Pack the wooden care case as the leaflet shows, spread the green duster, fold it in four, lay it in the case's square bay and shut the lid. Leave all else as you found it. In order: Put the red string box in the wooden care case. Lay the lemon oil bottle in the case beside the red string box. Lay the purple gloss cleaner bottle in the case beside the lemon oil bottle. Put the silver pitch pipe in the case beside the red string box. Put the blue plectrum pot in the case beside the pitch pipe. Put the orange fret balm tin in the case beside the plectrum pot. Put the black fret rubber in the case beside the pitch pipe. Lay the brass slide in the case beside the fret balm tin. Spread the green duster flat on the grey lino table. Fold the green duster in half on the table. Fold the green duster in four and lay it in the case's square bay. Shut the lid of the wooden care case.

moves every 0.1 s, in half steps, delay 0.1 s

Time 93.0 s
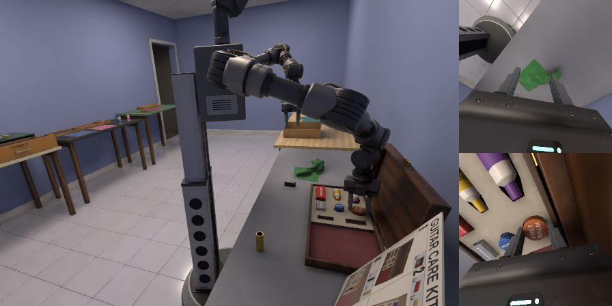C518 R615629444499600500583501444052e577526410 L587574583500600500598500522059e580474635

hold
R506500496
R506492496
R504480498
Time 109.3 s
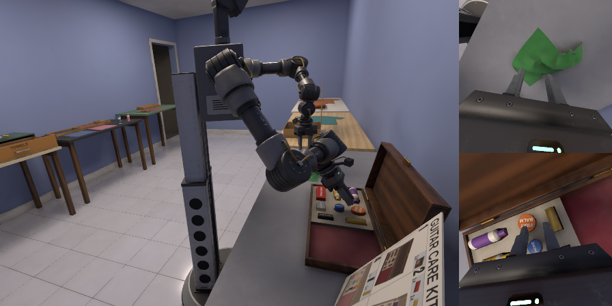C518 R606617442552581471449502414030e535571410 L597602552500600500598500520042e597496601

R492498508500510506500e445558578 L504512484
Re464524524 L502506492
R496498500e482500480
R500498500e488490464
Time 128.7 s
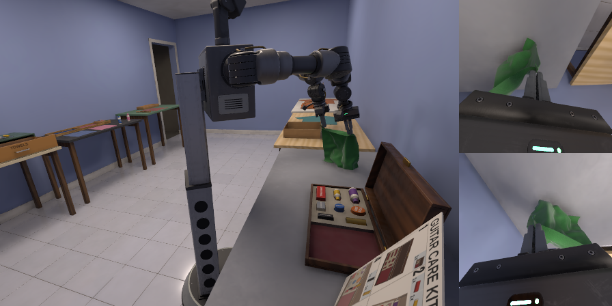C518 R647583543529595506415523547002e604496485 L633582589529596506544482588002e574492626

R412560473498500508500 L412562473498500508500e494538514
R418570475498500512500 L418570477498500512500e498544502
R424574475496500516500 L424574477496500514500
R424578475496500516500 L424578475496500516500
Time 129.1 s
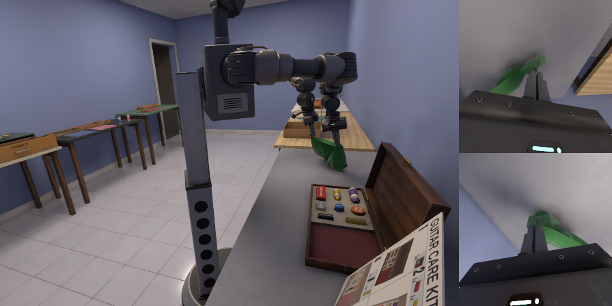C518 R630595537524597505414519547002e605504479 L616595584524597505545484588002e573500627

R424578475496500516500 L424578475496500516500
R424578475496500516500 L422578475498500516500
R424578477498500516500e492552492 L424578477498500516500
R424580477498500516500e488558490 L424578477496500516500e496556486
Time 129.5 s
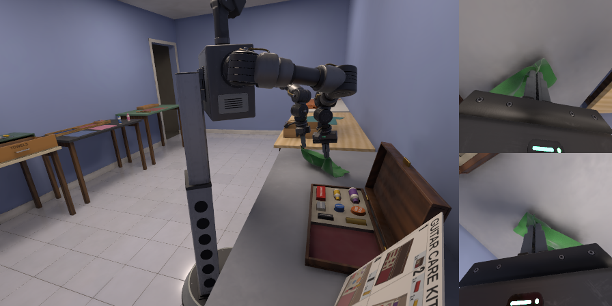C518 R616610532514599502412511546002e604515477 L601610579514599503546491588002e572511626

R424578475498500516500e486566488 L426578477496500516500
R426574477496500516500 L428574477496500516500
R432566477498502514500 L434566479496500512500
R442554480498502510500 L442554480498500508500
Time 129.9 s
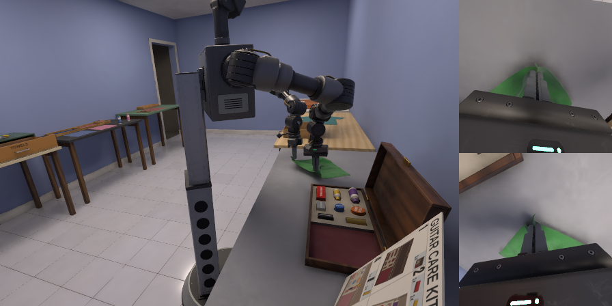C518 R601625528503600500411503546002e601527475 L587625575503600501547498588002e570523623

R452542484 L450542484498500506500
R460530488 L460530486
R470520490 L470520490
R478512492500500502519 L478512492500500500519
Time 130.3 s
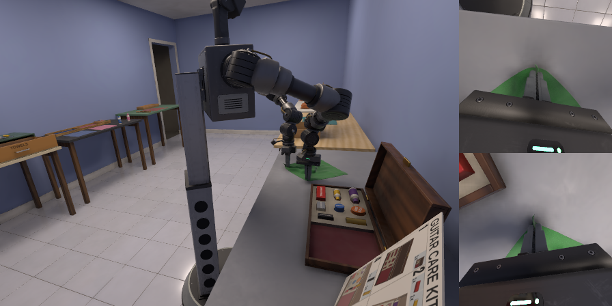C518 R592633525500600500412500547002e599533473 L577633572500600500547500588002e569529622

R486508492500500500500 L482506498
R488504486500500500524 L482504504500500500526
R490502482 L482502510e496498510
R492502482500500500509 L482502510500500500509
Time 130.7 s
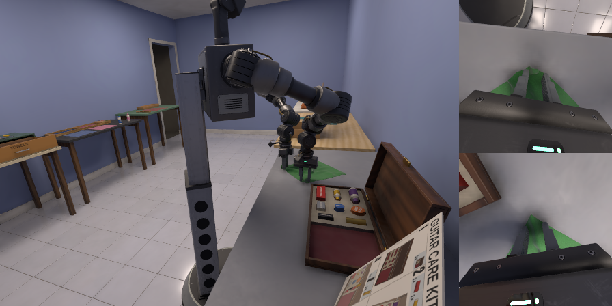C518 R589634523500600500412500547031e599534471 L574634572500600500547500588031e568530623

R494502484 L486500508
R494502486 L488500506
R494502488 L490502506
R494502488 L490502506
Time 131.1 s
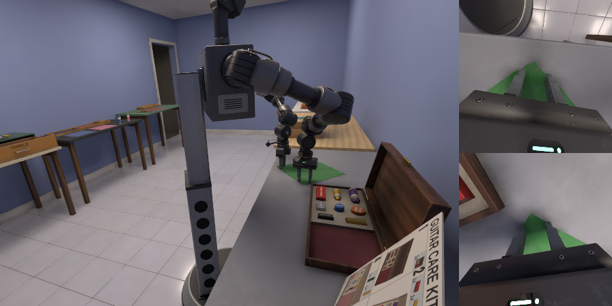C518 R588634520500600500411500547040e599534468 L571634573500600500547500588040e567530624

R496494490 L490494504
R498484492500500500503 L494484502500500500503
R502466498500498500503 L502464502
R506448502500496500500e516460502 L506446502500502500500
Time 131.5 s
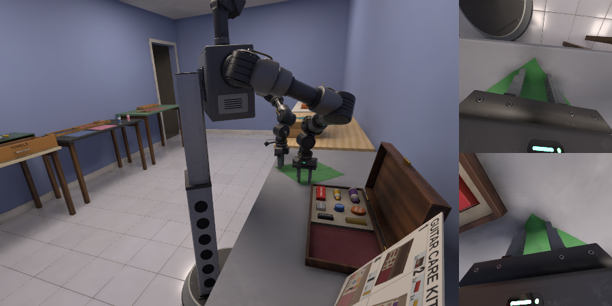C518 R587632519500600500411500547041e600533467 L570632574500600500547500589043e567528626

R518440508500484500497 L518440506500514500497
R538442512498470500500 L536444514500532500500
R562454518498450500500 L562456522500550500500e516442504
R584464525500434502500 L584464527502566500500e518440498
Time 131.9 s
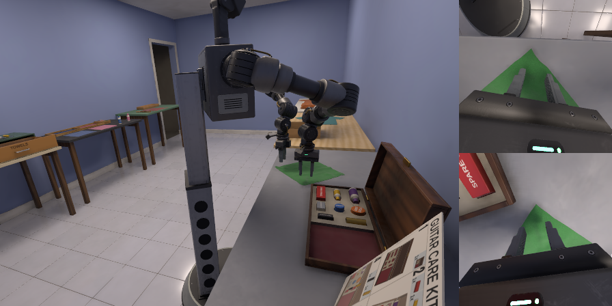C518 R592621520501600500406501534040e604523469 L574621576500600500558500581040e569518628

R594474527500426502500 L594472531502574500500e518444492
R594476527500426500500 L592476531500576500500
R578478523500436500500 L576480525500564500500
R556482518500452498500 L556484520500546500500
